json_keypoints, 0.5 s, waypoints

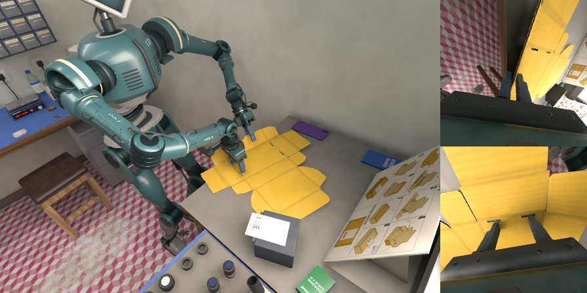R 442 33 16, 7 12 -99, -87 49 0, 61. L 438 197 29, 52 -33 -79, 67 -41 62, 11. Base. Camera 792 -579 729, -43 63 -65, 87 47 -12
{"right": {"points": [433.1, 18.8, 134.9, 476.9, 13.6, 16.3, 406.6, 52.9, 15.9]}, "left": {"points": [375.8, 235.8, 123.7, 448.9, 190.2, 38.7, 428.0, 202.8, 19.6]}, "base": [0.0, 0.0, 0.000]}

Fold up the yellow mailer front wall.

{"right": {"points": [432.1, 18.0, 130.1, 474.9, 12.8, 11.1, 404.7, 52.0, 11.3]}, "left": {"points": [382.2, 230.7, 132.6, 448.7, 189.3, 41.0, 432.9, 198.7, 28.1]}, "base": [0.1, 0.0, 0.000]}
